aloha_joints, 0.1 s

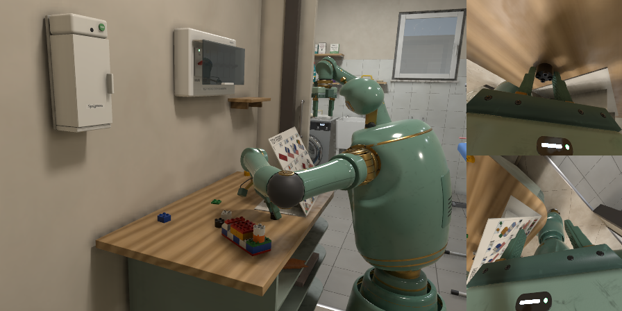R joints 165 50 -105 98 -112 152 19, 431 -273 1143, 0 0 -100, -49 -87 0, 77. L joints 92 79 -73 128 -103 108 66, 376 278 839, -26 -31 -92, 78 -63 0, 34. Torso joints 156. Base. Camera -151 1340 1276, 54 -82 -20, -83 -56 2
[1.611, 1.372, -1.275, 2.242, -1.791, 1.881, 1.155, 0.31, 2.888, 0.866, -1.826, 1.704, -1.950, 2.651, 0.323, 0.70, 0.156, 0.000, 0.000, 0.000]

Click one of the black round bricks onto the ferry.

[1.611, 1.373, -1.274, 2.243, -1.790, 1.882, 1.157, 0.19, 2.888, 0.866, -1.826, 1.704, -1.950, 2.651, 0.323, 0.70, 0.156, 0.000, 0.000, 0.000]
